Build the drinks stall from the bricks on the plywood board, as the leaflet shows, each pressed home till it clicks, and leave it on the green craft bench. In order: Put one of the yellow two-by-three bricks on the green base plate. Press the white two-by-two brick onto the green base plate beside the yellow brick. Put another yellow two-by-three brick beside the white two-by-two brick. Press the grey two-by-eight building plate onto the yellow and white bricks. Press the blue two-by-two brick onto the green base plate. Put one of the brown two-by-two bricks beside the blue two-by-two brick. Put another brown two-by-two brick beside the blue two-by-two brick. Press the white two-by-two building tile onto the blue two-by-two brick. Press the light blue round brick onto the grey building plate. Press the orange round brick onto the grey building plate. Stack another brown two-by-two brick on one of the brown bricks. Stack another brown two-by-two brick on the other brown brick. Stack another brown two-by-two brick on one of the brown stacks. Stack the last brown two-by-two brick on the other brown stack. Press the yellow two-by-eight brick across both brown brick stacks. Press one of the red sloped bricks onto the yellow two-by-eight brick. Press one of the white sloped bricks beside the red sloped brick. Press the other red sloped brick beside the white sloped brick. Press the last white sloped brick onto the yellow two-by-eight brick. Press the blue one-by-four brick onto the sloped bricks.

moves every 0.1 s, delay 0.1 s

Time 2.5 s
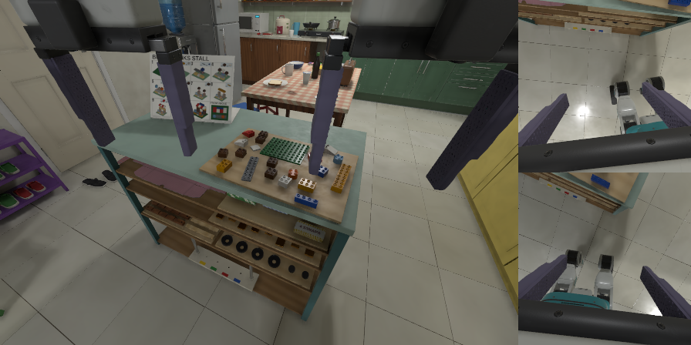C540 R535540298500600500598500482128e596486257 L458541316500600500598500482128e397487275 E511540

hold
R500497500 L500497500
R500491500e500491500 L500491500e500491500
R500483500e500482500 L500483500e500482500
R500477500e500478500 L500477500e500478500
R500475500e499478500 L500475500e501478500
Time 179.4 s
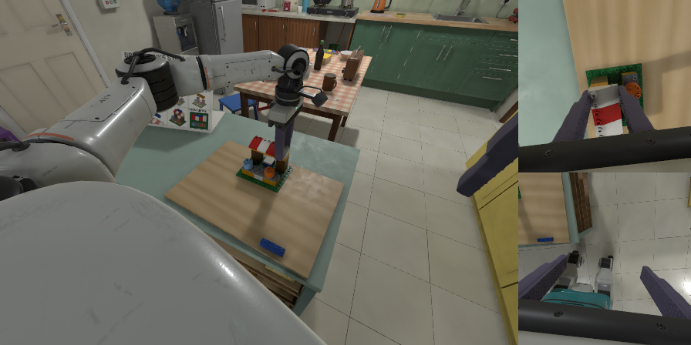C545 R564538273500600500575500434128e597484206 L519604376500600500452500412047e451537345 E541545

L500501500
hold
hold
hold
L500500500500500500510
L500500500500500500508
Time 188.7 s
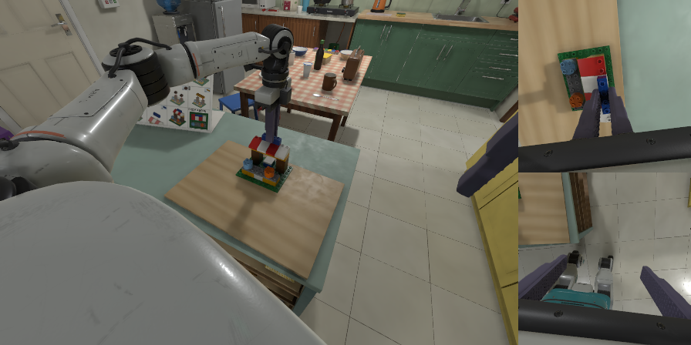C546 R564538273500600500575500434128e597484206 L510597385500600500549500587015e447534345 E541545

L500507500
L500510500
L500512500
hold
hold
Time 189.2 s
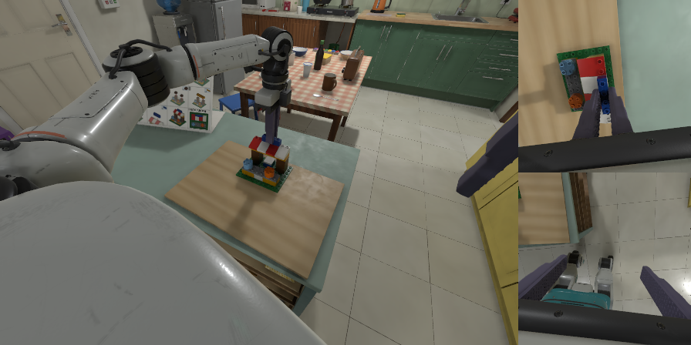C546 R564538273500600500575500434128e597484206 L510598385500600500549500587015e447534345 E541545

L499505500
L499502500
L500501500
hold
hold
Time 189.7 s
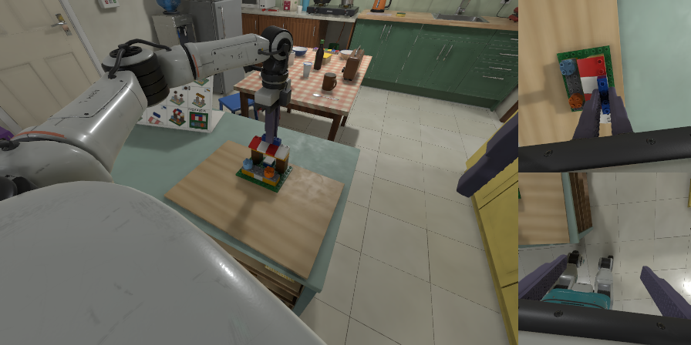C546 R564538273500600500575500434128e597484206 L510598385500600500549500587015e447534345 E541545

L500501500500500500540
L500501500500500500540
L500501500500500500540
L500500500500500500539
hold
hold
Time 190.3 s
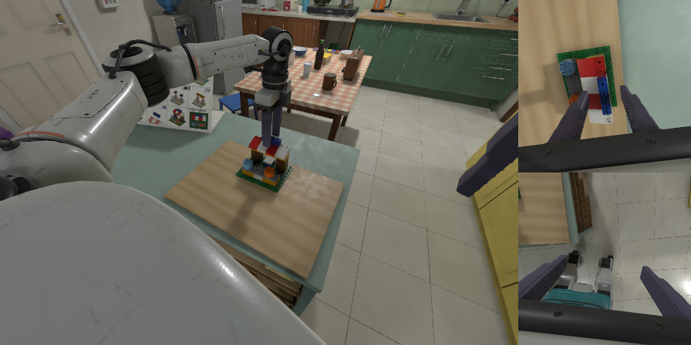C546 R564538273500600500575500434128e597484206 L510598385500600500549500587056e446534344 E541545

hold
hold
L500498500
L500494500
L499485498
L497474494
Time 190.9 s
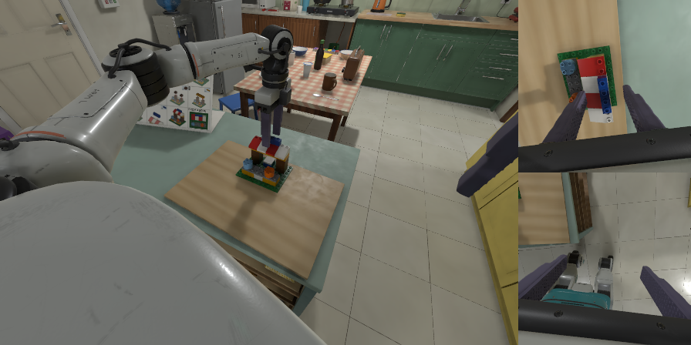C546 R564538273500600500575500434128e597484206 L510597385500600500549500587064e446534344 E541545

L492465484
L484461469
L480462460
L479467459
L483478467
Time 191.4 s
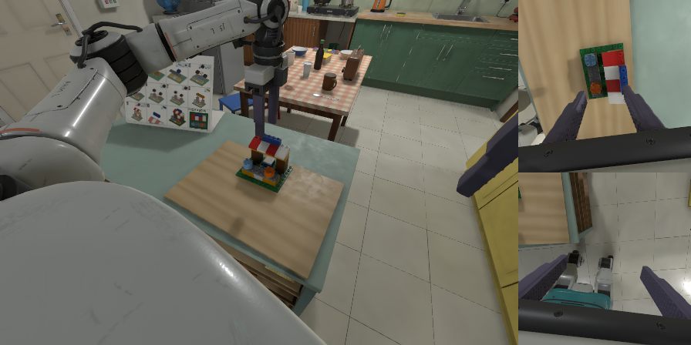C546 R564538273500600500575500434128e597484206 L503577371501600501549499587064e434527342 E541545

L489490479
L495498489
L498501495
hold
hold
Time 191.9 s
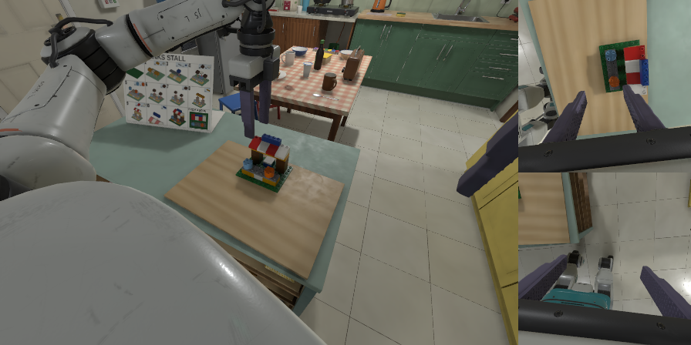C546 R564538273500600500575500434128e597484206 L499573362500600500549499587064e430527341 E541545

hold
hold
hold
hold
hold
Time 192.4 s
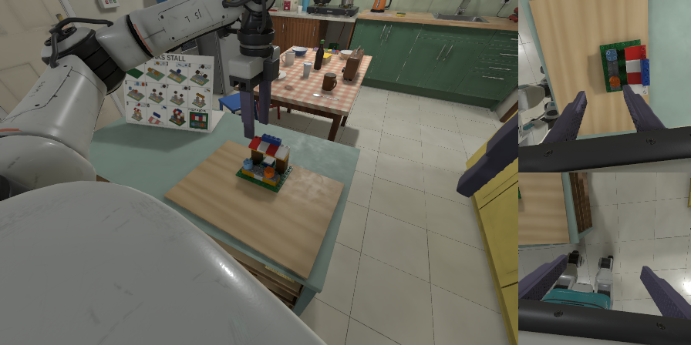C546 R564538273500600500575500434128e597484206 L499573362500600500549500587064e430527341 E541545

hold
hold
hold
hold
hold
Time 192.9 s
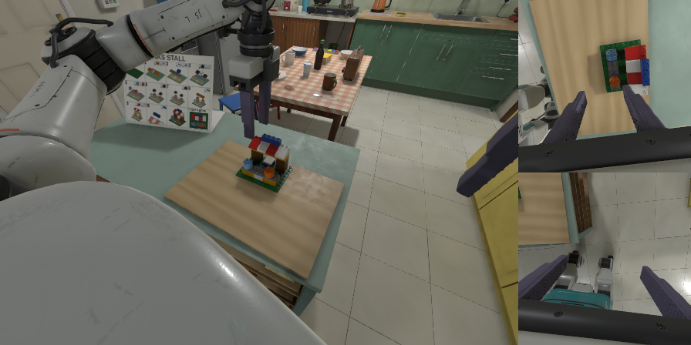C546 R564538273500600500575500434128e597484206 L499573362500600500549500587064e430527341 E541545

done
